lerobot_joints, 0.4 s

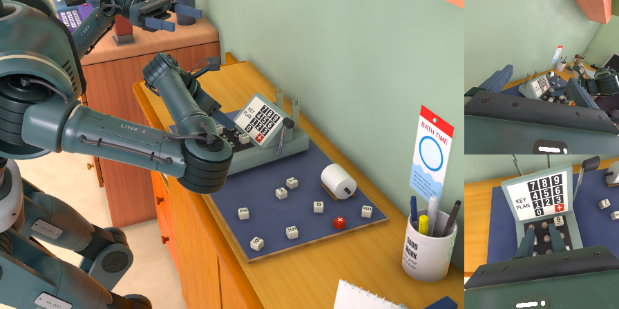R joints 71 28 -82 124 -146 93 80, 453 -36 866, 65 10 -75, 17 -99 1, 30. L joints 6 44 9 138 -101 48 -6, 426 172 1039, 68 -73 -7, -73 -68 7, 110. Torso joints 300. Base. Camera 127 -1144 1524, 25 80 -55, 95 -32 -4
{"right_j1.pos": 70.6, "right_j2.pos": 27.7, "right_j3.pos": -81.9, "right_j4.pos": 123.9, "right_j5.pos": -146.0, "right_j6.pos": 93.0, "right_j7.pos": 79.9, "right_grip.pos": 27, "left_j1.pos": 6.1, "left_j2.pos": 43.9, "left_j3.pos": 9.0, "left_j4.pos": 138.1, "left_j5.pos": -101.3, "left_j6.pos": 47.5, "left_j7.pos": -6.4, "left_grip.pos": 100, "t1.pos": 299.9, "forward.pos": 0.0, "left.pos": 0.0, "turn_left.pos": 0.0}

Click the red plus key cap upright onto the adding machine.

{"right_j1.pos": 71.1, "right_j2.pos": 44.9, "right_j3.pos": -79.6, "right_j4.pos": 125.0, "right_j5.pos": -140.5, "right_j6.pos": 79.1, "right_j7.pos": 68.4, "right_grip.pos": 27, "left_j1.pos": 6.2, "left_j2.pos": 43.9, "left_j3.pos": 9.0, "left_j4.pos": 138.1, "left_j5.pos": -101.3, "left_j6.pos": 47.6, "left_j7.pos": -6.3, "left_grip.pos": 100, "t1.pos": 299.3, "forward.pos": -0.1, "left.pos": 0.0, "turn_left.pos": 0.0}
